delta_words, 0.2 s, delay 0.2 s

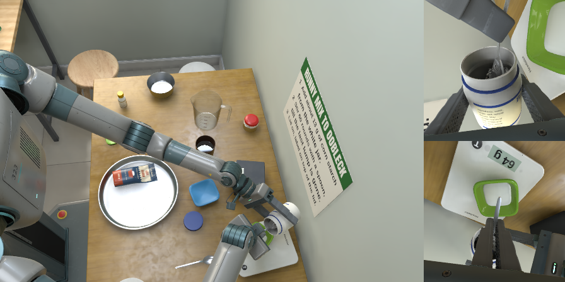R 223 1111 290, 41 86 29, -58 0 82, 5. L 318 1131 335, 77 38 -51, -38 92 11, 76. Base. Camera 1237, 5 87 50, 100 -6 0

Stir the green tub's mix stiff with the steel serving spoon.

R left 48 up 3 near 33 tipaway 1 tipright 1 close 5 L right 0 tipaway 0 close 10 B500500500
